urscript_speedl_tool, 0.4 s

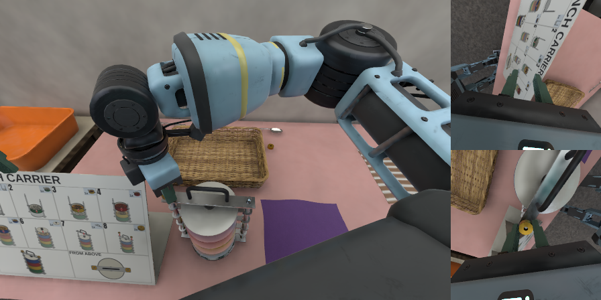R -122 325 195, 0 100 -1, 62 -1 -79, 27. L -376 239 170, 0 100 0, -7 0 100, 32. Base. Head -18 46. Camera 1370, 0 72 70, 100 0 0

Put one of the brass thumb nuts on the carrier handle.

speedl(in_tool([0.002, 0.002, 0.000, 0.00, 0.01, 0.01]), a=5) # right
rq_move(157) # right
speedl(in_tool([0.000, 0.000, 0.000, 0.00, 0.00, 0.00]), a=5) # left
rq_move(180) # left
set_base([0.000, 0.000, 0.000])
set_head([0.00, 0.00])
